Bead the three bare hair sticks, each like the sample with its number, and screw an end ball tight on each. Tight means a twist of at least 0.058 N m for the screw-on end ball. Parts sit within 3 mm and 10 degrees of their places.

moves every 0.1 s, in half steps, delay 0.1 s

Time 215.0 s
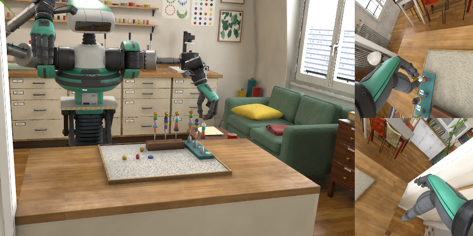C514 R390534572500600501528501404096t515488623i521606624m504606625r487607622l472604602e316529632 L534591623485599508414483548009t515468624i524445625m507442625r490457556l478458551e519545721

L499512504
L499510504
hold
hold
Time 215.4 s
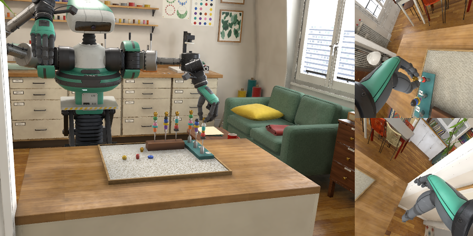C514 R390534572500600501528501404096t515488623i521606624m504606625r487607622l472604602e316529632 L534593623485599508414483548010t515468624i523445625m507441625r490457556l478458551e519545721

hold
L497502503500514500500
L497502503500532500500
L496502501500554500500
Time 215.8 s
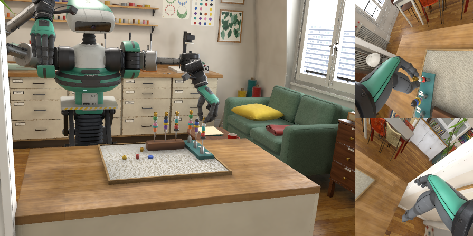C514 R390534572500600501528501404096t515488623i521606624m504606625r487607622l472604602e316529632 L534594623486599509417483553009t515468624i523445625m507442625r490457556l478458551e519545721

L494502502500570500500
L494502502500580500500t501490497m499506497
L494502502500582500500t501489497i500502499m499507497
L494502502500582500500
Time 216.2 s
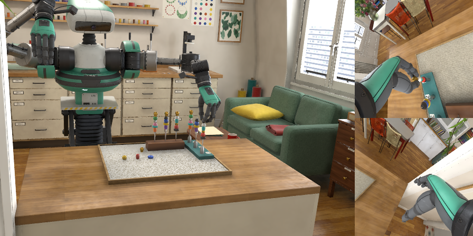C514 R390534572500600501528501404096t515488623i521606624m504606625r487607622l472604602e316529632 L534594623492598516451482586009t515468624i523445625m506442625r490457556l478458551e520546725

L495502504498582501500e498502469
L495502504498584501500t500488497
L495502504500584500500
L495502504500582500500
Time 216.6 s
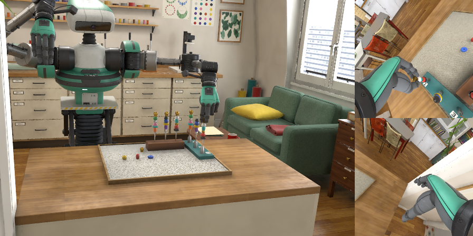C514 R390534572500600501528501404096t515488623i521606624m504606625r487607622l472604602e316529632 L533594623502598517506483598009t515468624i524445625m506442624r490457556l478458551e520547725

L495502504500582500500
L495502505500582500500e487504429
L495502505500584500500
L495502505500584500500
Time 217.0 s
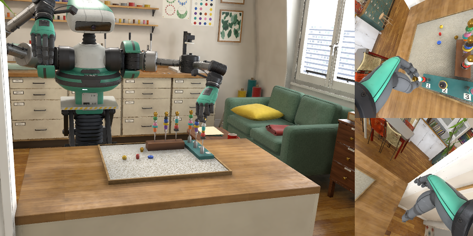C514 R390534572500600501528501404096t515488623i521606624m504606625r487607622l472604602e316529632 L533594624511599513558483579009t515468625i524445625m506442624r490457556l478458551e519548718

L493502506501580502500
L493502506502566501500
L493502506502548499500
L495502504502526499500
